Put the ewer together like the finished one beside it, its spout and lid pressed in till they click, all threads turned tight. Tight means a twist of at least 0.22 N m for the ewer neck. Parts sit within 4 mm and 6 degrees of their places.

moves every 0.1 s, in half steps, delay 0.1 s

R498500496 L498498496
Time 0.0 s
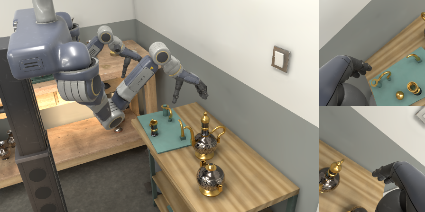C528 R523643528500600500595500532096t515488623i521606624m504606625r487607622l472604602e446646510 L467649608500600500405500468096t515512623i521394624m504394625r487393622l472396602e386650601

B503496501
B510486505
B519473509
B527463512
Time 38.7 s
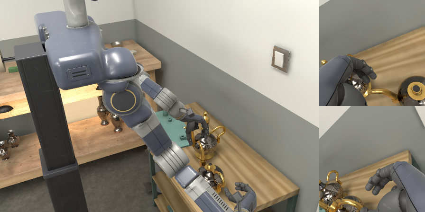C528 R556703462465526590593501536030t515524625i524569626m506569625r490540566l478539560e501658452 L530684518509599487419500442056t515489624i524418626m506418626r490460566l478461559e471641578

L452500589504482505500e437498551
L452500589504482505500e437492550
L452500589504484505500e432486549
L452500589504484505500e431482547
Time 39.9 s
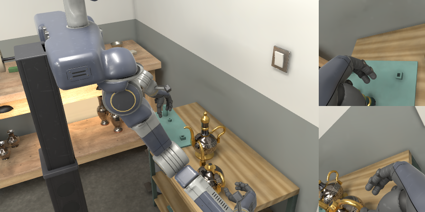C528 R556703462465526590593501536030t515524625i524569626m506569625r490540566l478539560e501658453 L498685577504600496446499416056t515489624i524418626m506418626r490460566l478461559e423627605

L453502588503484503500e434462503
L453508586503484503500e438466499
L455520581504484505500e449476494
L467548560503488503500e471500489
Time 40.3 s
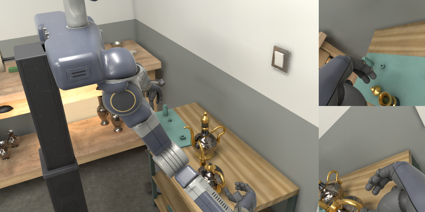C528 R556703462466526590593501536030t515524625i524569626m506569625r490540566l478539560e501658453 L488687597501600499457500410056t515489624i524418626m506418626r490460566l478461559e408619606

L480574535501494502500e490520487
L491580515e503532488
L497572503e510534487
L499554498502500499500e510528489
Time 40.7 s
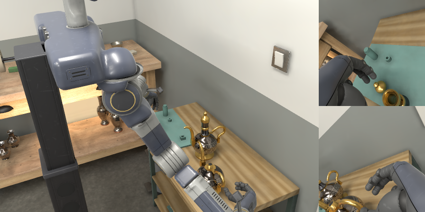C528 R556703462466526590593501536030t515524625i524569626m506569625r490540566l478539560e501658453 L485702604500600499461499408056t515489624i524418626m506418626r490460566l478461559e404622603

L498534496e508518492
L498516496
hold
hold
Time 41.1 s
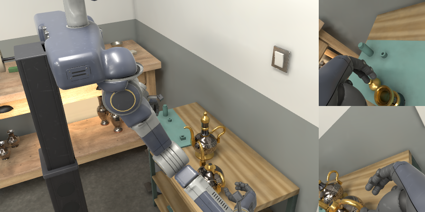C528 R556703462466526590593501536030t515524625i524569626m506569625r490540566l478539560e501658452 L485709604500600500461500408056t515489624i524418626m506418626r490460566l478461559e405626602

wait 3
L499498498
hold
hold
L501516497
L503532497
L503534497
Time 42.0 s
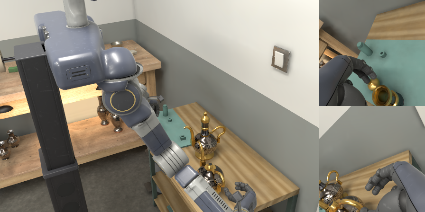C528 R556703462466526590593501536030t515524625i524569626m506569625r490540566l478539560e501658452 L485711603500600500461500408056t515489624i524418626m506418626r490460566l478461559e406627601

L499526498
L497514499
hold
hold
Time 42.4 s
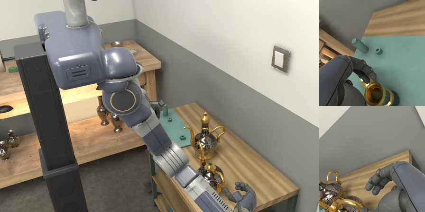C528 R556703462466526590593501536030t515524625i524569626m506569625r490540566l478539560e501658452 L485716603500600500461500408056t515489624i524418626m506418626r490460566l478461559e407630600

Lt500495500i500504500m500505500
L500498500t500494500i500505500
Li500505500m500505500
Lt500496500i500506500m500506500
Lt500496500i500506500m500505500
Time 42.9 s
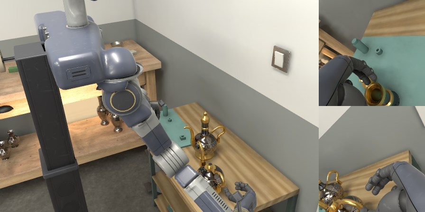C528 R556703462466526590593501536030t515524625i524569626m506569625r490540566l478539560e501658452 L486716603500600500461500408046t515484624i524423626m506423626r490460566l478461559e407630600

Lt500496500i500506500m500506500
Lt500501500i500506500m500506500
Lt500496499i499503499m500502499
Lt501484497i499506498m500505497r500500498l501500498
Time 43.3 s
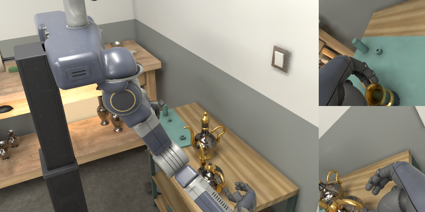C528 R556703462466526590593501536030t515524625i524569626m506569625r490540566l478539560e501658452 L486716603500600500461500408039t515483625i524430626m506429626r490460566l478461559e407630600

Lt502474494i499509497m500509496r500500497
Lt502473493i499512497m499511496r500500497l501499497
Li498514497m499512496r500500497
Lr500500497l501500498
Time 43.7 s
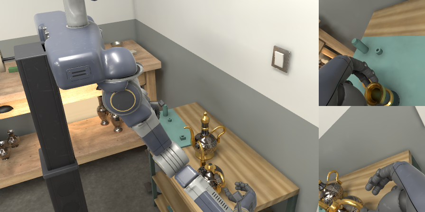C528 R556703462466526590593501536030t515524625i524569626m506569625r490540566l478539560e501658452 L485716603500600500461500408036t515479624i524429625m506429625r490460563l479461557e407630600

Lr500500497l500500498
Lr500500497l500500498
L499496498
L499482498r500499497l500499498
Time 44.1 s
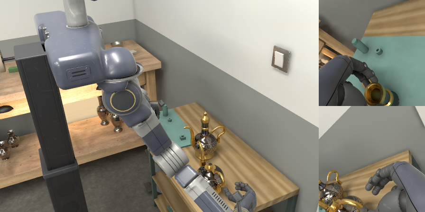C528 R556703462466526590593501536030t515524625i524569626m506569625r490540566l478539560e501658452 L486716603500600500461500408035t515479624i524429625m506429625r490460559l479460554e407630600

L497466499
L497446499e494472516
L498428501r499499499l500499499e494462520
L499412498e491458519
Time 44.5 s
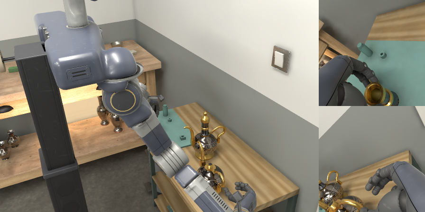C528 R556703462466526590593501536030t515524625i524569626m506569625r490540566l478539560e501658453 L485707603500600500461500408035t515479624i524429626m506429625r490459557l479459552e406627601

L499402498e490456517
L501398493500498500500r500498499l500499499e496458517
L506398484e507464516
L517406469500496500500e528480518
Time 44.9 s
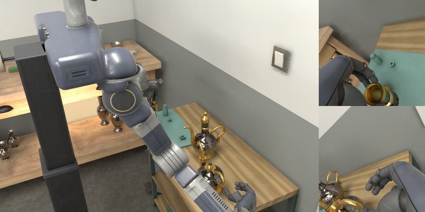C528 R556703462465526590593501536030t515524625i524569626m506569625r490540566l478539560e501658453 L486686603500600500462500407035t515479624i524429626m506429625r490457556l478458551e404618605

L527420451500494500500e556500519
L536440432500492500500e587522514
L543460418500490500500e612538508
L547478412500490500500e628546492
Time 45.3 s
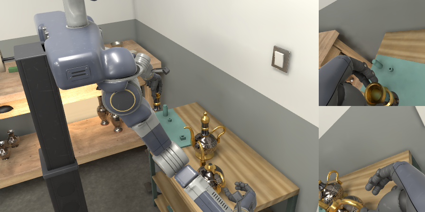C528 R556703462466526590593501536030t515524625i524569626m506569625r490540566l478539560e501658453 L492670591501600500467500406035t515479624i524429626m506429625r490457556l478458551e415617609

L548490409500488500500e634542481
L547496407500488500500e640516476
L547496407500488500500e649478476
L548494409500490500500e653444470
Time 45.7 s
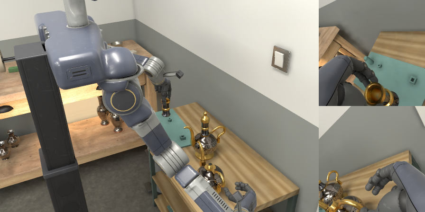C528 R556703462466526590593501536030t515524625i524569626m506569625r490540566l478539560e501658453 L503669571500600500475500403035t515479624i524429626m506429625r490457556l478458551e444624605

L548494409500490500500e645434456
L548494409500488500500e630442437
L547494407499488498500e611454425
L547496407499490498500e597452418
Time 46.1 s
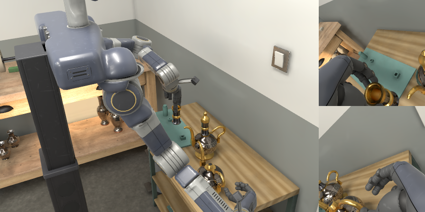C528 R556703462466526590593501536030t515524625i524569626m506569625r490540566l478539560e501658453 L514668551500600501484501401035t515479624i524429626m506429625r490457556l478458551e475612595

L546496410500490500500e586446412
L546494410500490500500e574448404
L546494410497490499500e562446401
L546494410497490499500e551442397
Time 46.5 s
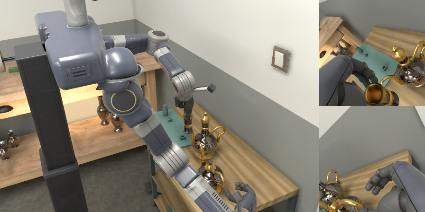C528 R556703462466526590593501536030t515524625i524569626m506569625r490540566l478539560e501658453 L525667531500600501492501400035t515479624i524429626m506429625r490457556l478458551e495602576

L546494410499490498500e540448391
L546494410499490498500e529466387
L547496412499488498500e516494392
Re505496502 L544514420500490500500e506522399
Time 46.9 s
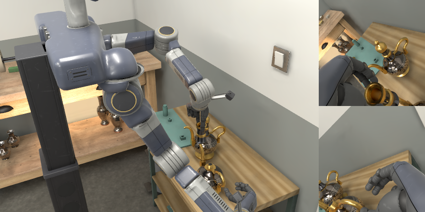C528 R556703462465526590593501536030t515524625i524569626m506569625r490540566l478539560e501658453 L536667511501600501501501400035t515479624i524429626m506429625r490457556l478458551e504591551

L534534433500492500500e498534405
L521552463
L507564490499498498500
L499554503
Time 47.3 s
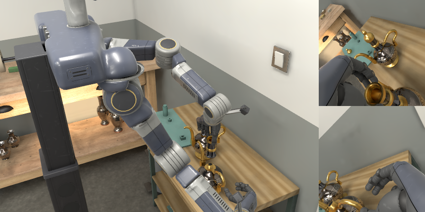C528 R556704462466526590593501536030t515524625i524569626m506569625r490540566l478539560e501657453 L542675499500600501506501400035t515479624i524429626m506429625r490457556l478458551e504597531

L498536505
L497516503
hold
L496498500
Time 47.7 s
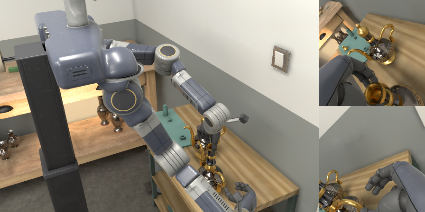C528 R556703462465526590593501536030t515524625i524569626m506569625r490540566l478539560e501658453 L542683499500600501506501400035t515479624i524429626m506429625r490457556l478458551e503603529

hold
hold
hold
L497498503
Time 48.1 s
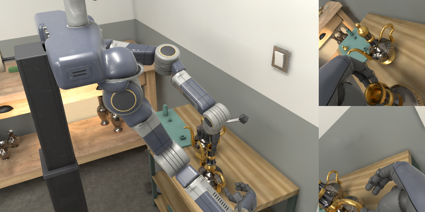C528 R556703462465526590593501536030t515524625i524569626m506569625r490540566l478539560e501658453 L542683499500600501506501400035t515479624i524429626m506429625r490457556l478458551e503603530

hold
hold
L496498502
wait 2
R490502522501502497500 L495500502499500498500t501475493i498515496m500511497
R483506540 L493502503499502498500
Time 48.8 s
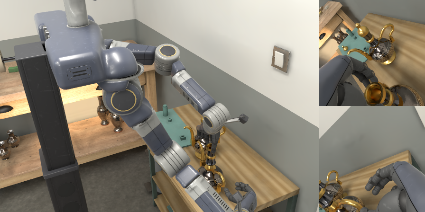C528 R556703462465526590593501536030t515524625i524569626m506569625r490540566l478539560e501658453 L542683499500600501506501400035t515479624i524429626m506429625r490457556l478458551e503603530

R481510546 L493504503499502498500
R482510543t500506500i500495500m500496500 L493504503
R483508536i500494500m500495500 L496502502499500498500
R486506528t500506500i500494500m500495500
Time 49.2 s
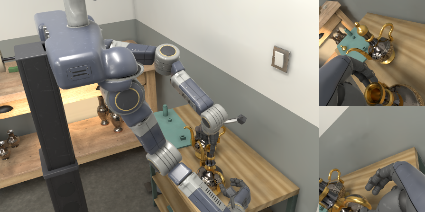C528 R553706471466526591594500535028t515525625i524568626m506568625r490540566l478539560e494660458 L541684500502600500505500400035t514479624i523429625m506429625r490457556l478458551e503604531

R492502517t500503499i500498499m500499499
Rt501512497i499494498m500495498r500500498l500500499
Rt500505498i500497499m500498499r500500499l501500500 L496498502
Rt501512496i499493498m500494498r500500498l501500498
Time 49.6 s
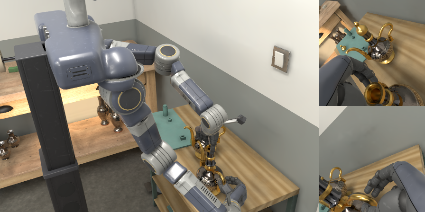C528 R551707475467526591594500535014t515533624i523561625m506563624r490540566l478539559e491660459 L542684499502600500505500400035t514479624i523429625m506429625r490457556l478458551e503604531

Rt502519493i498489497m500491497r500500497l501500497
Rt502522491i498488496m500490496
R496498502t502520492r500500497l500500497
R497498503t501514495i499491497m499493498r500500497
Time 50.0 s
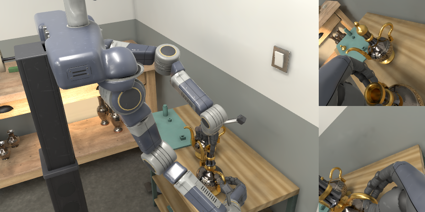C528 R551707475467526591594500535006t516538623i523559625m506560624r490540562l479539557e491660459 L541684500502600500505500400035t514479624i523429625m506429625r490457556l478458551e503604531

Rt501509497i499494498m499496499l500501498
Rt500505498i500496499m500498499r500500497l501501498 Lt503475493
Rt500503499i500497499m500499499l500501498
Rt500501500i500498500m501500500r500501498l500501498
Rt500500501i500499500m500501501l500501499 L498498501
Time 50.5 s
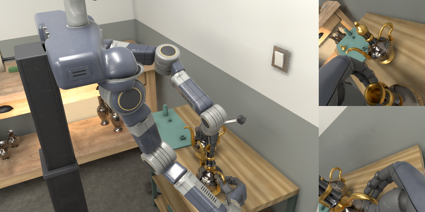C528 R551707475467526591594500535008t516536623i524559625m506560624r491540558l479540553e491660459 L541684499502600500505500400035t514479624i523429626m506429625r490457556l478458551e503604531

Rt500499500r499501501l500500501 L498502501503500503500
R496498502r499501503l500499502 L497508499
Rt500501500m500499500r500500503l500499503 L497514499
Rr500500503 L498512501
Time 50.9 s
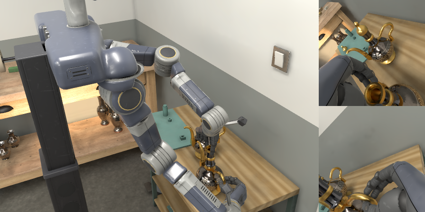C528 R551707475467526591594500535011t515534624i524559625m506561625r490541559l478541553e491660459 L542685499500600502505502400035t514479624i523429626m506429625r490457556l478458551e503605529

Rt500501500l501500502
Rr500500502
Rl501499502
Rm500501500 Lt504475494
Rr500499501
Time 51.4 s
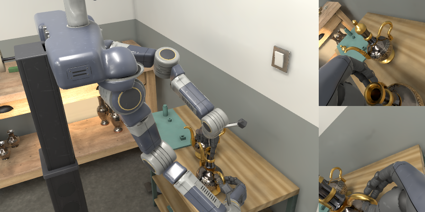C528 R551707475467526591594500535010t515534624i524559625m506560625r490541563l479539557e491660459 L542687499501600502505502400035t514479624i523429626m506429625r490457556l478458551e502606529

hold
L496502502500506500500
L496504502501520497500
L498504501501556497500e508476534
L498504501500590500500
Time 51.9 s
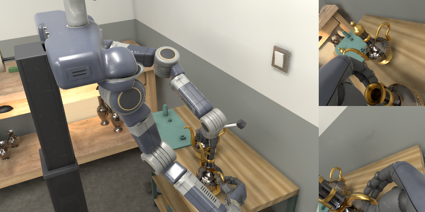C528 R551707475467526591594500535011t515534624i524559625m506561625r490540564l479539557e491660459 L542687499501600502499502400035t515479624i523429626m506429625r490457556l478458551e503605530

Rr500500501 L496504502500604500500e509458561
L497504499500606500500
L497504499501608502500e499456568
L496504500501608502500e492468582
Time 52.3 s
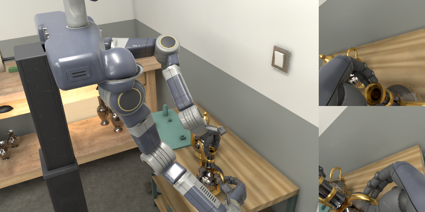C528 R551707475467526591594500535011t515534624i524559625m506561625r490540564l479539558e491661460 L542687499503600500433502426035t515479624i523429625m506429625r490457556l478458551e505596543

L494504501500608500500e484490592
L493504499500608500500e476496600
L493504499500606500500e477478573
L494504501500604500500e483452542
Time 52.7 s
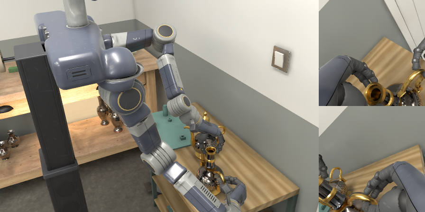C528 R551707475467526591594500535011t515534624i524559625m506561625r490540564l479539558e491661460 L542687499501600499400501497035t515479624i523429625m506429625r490457556l478458551e502591562

L493504499500602500500e492440508
L493504499500598500500
L496504500499578498500t501475493
L495502498497552499500e505484476
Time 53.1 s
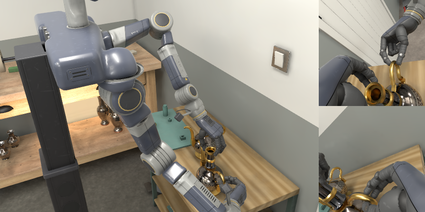C528 R551707475467526591594500535011t515534624i524559625m506561625r490540564l479539558e491661460 L542687499501600499425501566035t515479624i523429625m506429625r490457556l478458551e500578564

L494502501498538501500e503506497
L495504502501534502500e501512506
L495504502501532502500
L494504501500532500500e501522508
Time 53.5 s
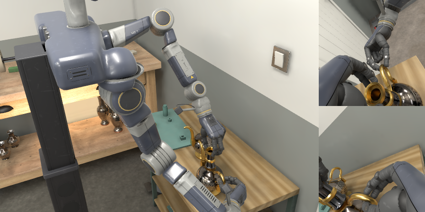C528 R551707475467526591594500535011t515534624i524559625m506561625r490540564l479539558e491661460 L541687499500600498451502587035t515479624i523429625m506429625r490457556l478458551e500576562

L494504501500538500500e499526513
L493502499500564500500e502550514
L495502498500592500500e507582506
L496504502501604502500e508596479
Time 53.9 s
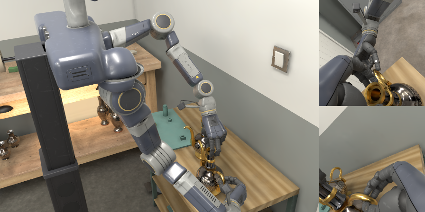C528 R551707475467526591594500535011t515534624i524559625m506561625r490540564l479539558e491661460 L541687499500600498483502599035t514480624i523430625m506429625r490457556l478458551e501582564

L495504504503598501500
L495504502501562502500
Le506514469
L495504502500504500500t502477494i499513496m500510497e505492481
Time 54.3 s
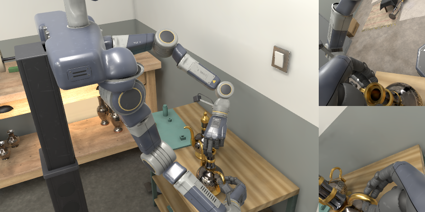C528 R551707475467526591594500535011t515534624i524559625m506561625r490540564l479539558e491661460 L541687499498600499546501589035t514480624i523430625m506429625r490457556l478458551e503596556

L495502502501502497500t501489498i500506499m500504499
L496500500502502495500t500501500i500499500m500499500
L496498500t500502500i500498500m500498500
L496496502499498498500t500502500i499497500m500497500
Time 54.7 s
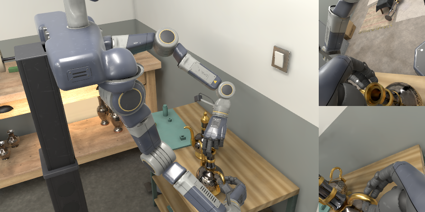C528 R551707475466526591594500535011t515534624i524559625m506561625r490540564l479539558e491661460 L541687499500600500548500588037t514481624i524429625m506429625r490457556l478458551e503594554

L498496501499466498500t500503500i500496500m500496500
L499496498500424500500t501506500i500492500m500493500r500501502l500501501
L496496502500400500500r500502506l501502505
L496496502497394499500t501502500i500496500m501496500r500501504l501503505
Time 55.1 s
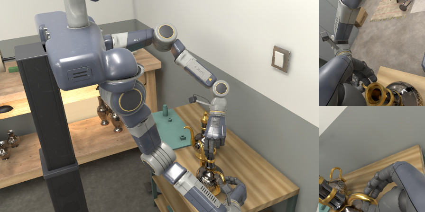C528 R551707475466526591594500535011t515534624i524559625m506561625r490540564l479539558e491661460 L541687499500600501522499598047t514485624i523424625m506423625r490457556l478458551e502589561

L499498503497420499500r500503504l500501504
L498498501499458498500r500502504l500500503
L499498498499480498500
L500500500499486498500
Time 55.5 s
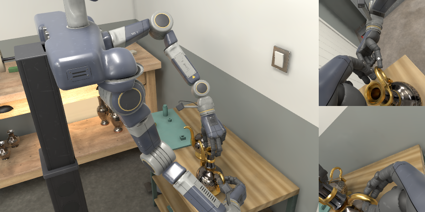C528 R551707475467526591594500535011t515534624i524559625m506561625r490540564l479539558e491661460 L541687500500600500465500594053t515487624i523420625m506419625r490461562l478460557e500580565

L498500501500486500500r500500502l500500501
L497498499500486500500r500499502
L497498499500486500500
L498498501502486499500l501501501
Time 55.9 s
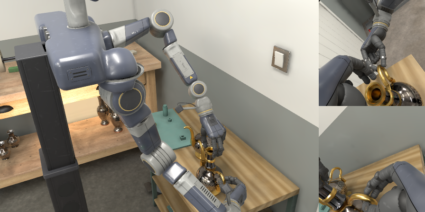C528 R551707475467526591594500535011t515534624i524559625m506561625r490540564l479539558e491661460 L541687499500600500454500589053t515487624i523420625m506419625r490460565l478460558e500578564

L498500501502486499500
L497500499500486500500
L498498501499486498500
L498498501499486498500
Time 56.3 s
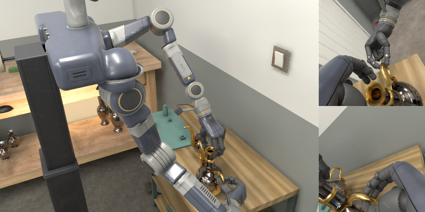C528 R551707475467526591594500535011t515534624i524559625m506561625r490540564l479539558e491661460 L541687499500600500445500583053t515487624i523420625m506419625r490460566l479461559e500576561

L497498499498486501500
L499498498497486499500
L498498501499484498500e501496493
L496500502502458499500e502510504
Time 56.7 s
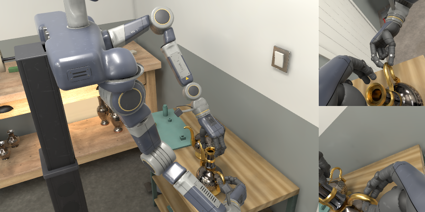C528 R551707475467526591594500535011t515534624i524559625m506561625r490540564l479539558e491661460 L542687499501600499436501577053t515487624i523420625m506419625r490460566l479461559e500574560

L498500501501424502500
L492504508502396504500
L491502504501392502500e511564495
L497498499499392498500e512592488
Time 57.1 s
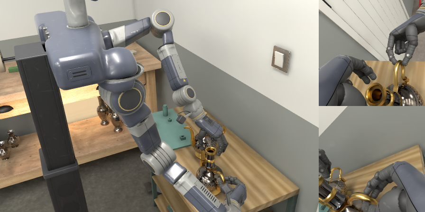C528 R551707475467526591594500535011t515534624i524559625m506561625r490540564l479539558e491661460 L542687499500600500407500537053t515487624i523420625m506419625r490460566l479461559e501579561

L498500501499390498500
L499500503500390500500
L499498498499390498500e510550424
L497498499499390498500
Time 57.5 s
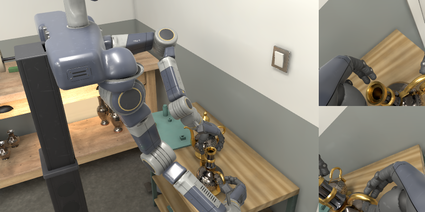C528 R551707475467526591594500535011t515534624i524559625m506561625r490540564l479539558e491661460 L541687500500600500409500457053t515487624i523420625m506419625r490460566l479461559e503596554

L497498499499392498500e501544421
L498500501499392498500e497526423
L498498501499392498500
L498498501500422500500
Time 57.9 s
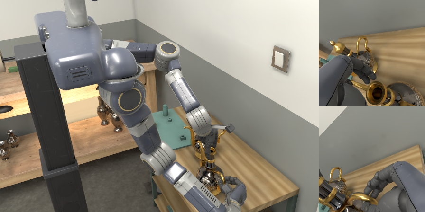C528 R551707475467526591594500535011t515534624i524559625m506561625r490540564l479539558e491661460 L541687500500600500470500405053t515487624i523420625m506419625r490460566l479461559e504604538

L496500502500466500500
L497498503
L497498503500500500500
hold
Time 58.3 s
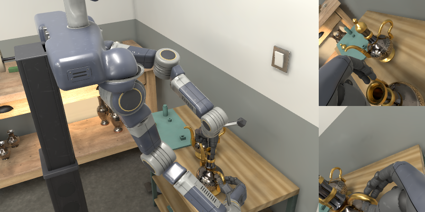C528 R551707475467526591594500535011t515534624i524559625m506561625r490540564l479539558e491661460 L541687499500600500506500400053t515487624i523420625m506419625r490460566l479461559e502608531

hold
hold
L498500501e493526505
Le489544509
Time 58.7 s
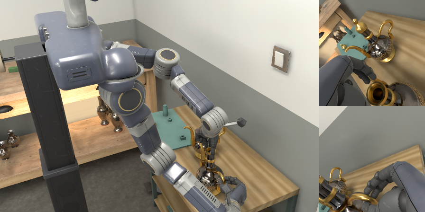C528 R551707475467526591594500535011t515534624i524559625m506561625r490540564l479539558e491661460 L541687500500600500506500400053t515487624i523420625m506419625r490460566l479461559e502608531

Le486546508
Le486544502
Le484542498
Le483540496
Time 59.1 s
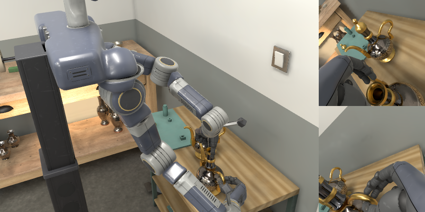C528 R551707475467526591594500535011t515534624i524559625m506561625r490540564l479539558e491661460 L541687500500600500506500400053t515487624i523420625m506419625r490460566l479461559e500617533

Le482540495
Le481538491
Le480536489
Le478534485
